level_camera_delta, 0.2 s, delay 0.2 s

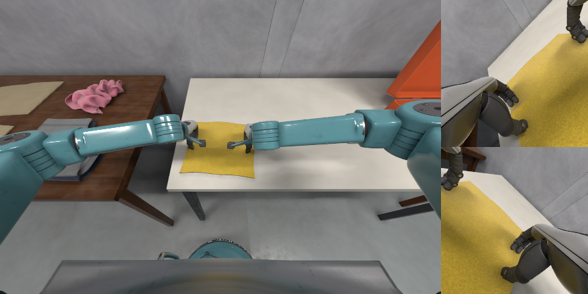R 106 474 349, 0 100 4, 8 -4 100, 42, tips 15 20 124, 21 75 125, 4 78 125. L -110 474 367, 0 100 3, -8 3 -100, 40, tips 15 -20 124, 21 -75 125, 5 -76 125. Base. Head 0 54. Camera 491, 0 81 58, 100 0 0

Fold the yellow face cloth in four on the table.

R501503501500500500479t501512499i500491499m500492500 L500502501500500500481t501490499i500509499m500507499 B500500500 E499500
